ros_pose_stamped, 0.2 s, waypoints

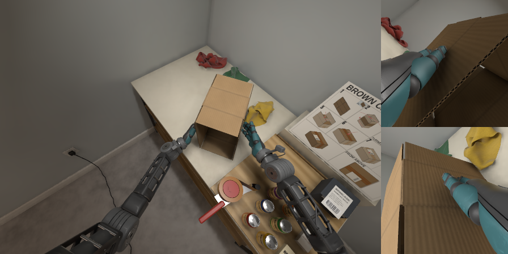R 554 -136 989, 35 94 -7, 80 -34 -50, 30, tips 56 104 74, 26 143 97, 4 155 99, -18 146 96. L 569 -25 926, 12 -99 6, -98 -13 -15, 30, tips 55 -104 74, 27 -144 95, 4 -154 102, -17 -145 97. Base. Head 10 62. Camera 223 11 1597, 46 8 -88, 17 -98 0
right_pose: {position: {x: 0.5542, y: -0.1363, z: 0.9894}, orientation: {x: -0.689, y: -0.250, z: -0.439, w: 0.520}}
right_gripper: {position: 0.0304}
right_thumb: {thumb_x: 0.0556, thumb_y: 0.1039, thumb_z: 0.0744}
right_index: {index_x: 0.0264, index_y: 0.1432, index_z: 0.0970}
right_middle: {middle_x: 0.0044, middle_y: 0.1554, middle_z: 0.0994}
right_ring: {ring_x: -0.0181, ring_y: 0.1464, ring_z: 0.0957}
left_pose: {position: {x: 0.5687, y: -0.0254, z: 0.9255}, orientation: {x: 0.476, y: -0.493, z: 0.580, w: 0.441}}
left_gripper: {position: 0.0299}
left_thumb: {thumb_x: 0.0555, thumb_y: -0.1041, thumb_z: 0.0741}
left_index: {index_x: 0.0266, index_y: -0.1444, index_z: 0.0953}
left_middle: {middle_x: 0.0040, middle_y: -0.1535, middle_z: 0.1022}
left_ring: {ring_x: -0.0175, ring_y: -0.1446, ring_z: 0.0974}
base: {forward: 0.0000, left: 0.0000, turn_left: 0.000}
head: {pan: 0.174, tilt: 1.082}

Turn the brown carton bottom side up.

right_pose: {position: {x: 0.5555, y: -0.1269, z: 0.9895}, orientation: {x: -0.687, y: -0.250, z: -0.439, w: 0.523}}
right_gripper: {position: 0.0289}
right_thumb: {thumb_x: 0.0552, thumb_y: 0.1040, thumb_z: 0.0744}
right_index: {index_x: 0.0268, index_y: 0.1436, index_z: 0.0970}
right_middle: {middle_x: 0.0044, middle_y: 0.1530, middle_z: 0.1023}
right_ring: {ring_x: -0.0171, ring_y: 0.1455, ring_z: 0.0969}
left_pose: {position: {x: 0.5654, y: -0.0361, z: 0.9265}, orientation: {x: 0.474, y: -0.494, z: 0.579, w: 0.442}}
left_gripper: {position: 0.0282}
left_thumb: {thumb_x: 0.0554, thumb_y: -0.1040, thumb_z: 0.0750}
left_index: {index_x: 0.0264, index_y: -0.1444, index_z: 0.0959}
left_middle: {middle_x: 0.0044, middle_y: -0.1540, middle_z: 0.1005}
left_ring: {ring_x: -0.0173, ring_y: -0.1445, ring_z: 0.0979}
base: {forward: -0.0001, left: -0.0001, turn_left: 0.000}
